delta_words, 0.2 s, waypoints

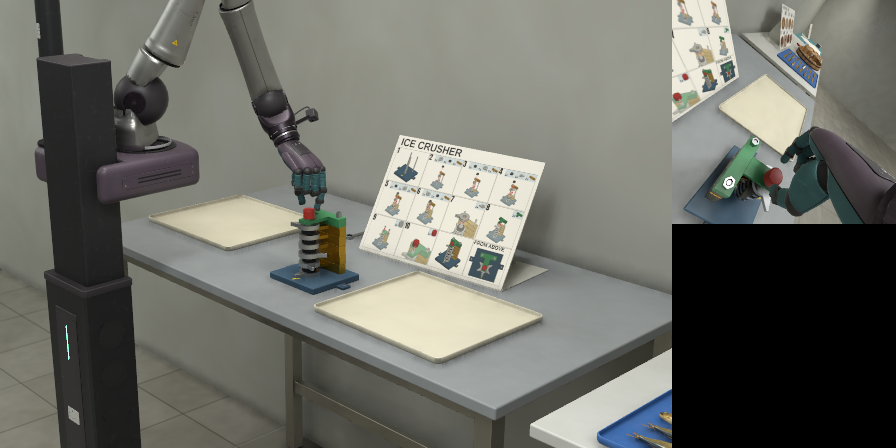R -58 626 2174, 0 100 0, 68 0 -73, 20, tips 15 23 124, 15 71 126, 6 44 70, -10 40 62, -22 39 55. Base. Camera 813, 0 30 95, 100 0 0

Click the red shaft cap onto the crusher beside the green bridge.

R up 1 tipaway 0 open 1t500499500i500500500m501499503r500500503l500500502 B500500500
